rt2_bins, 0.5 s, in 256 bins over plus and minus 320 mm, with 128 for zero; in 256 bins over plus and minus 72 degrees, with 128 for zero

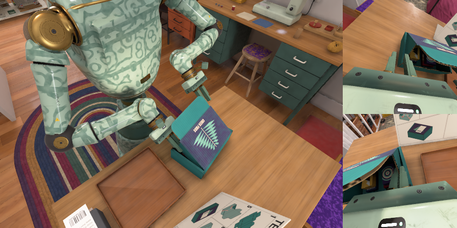R 446 -128 100, 85 0 -53, -6 -99 -10, 2. L 403 114 142, 78 -5 -63, 0 -100 8, 20. Base. Camera 630 -404 746, -39 47 -79, 77 63 0

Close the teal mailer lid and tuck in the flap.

0 128 128 128 128 128 128 254 127 131 131 79 160 112 208 128 128 128
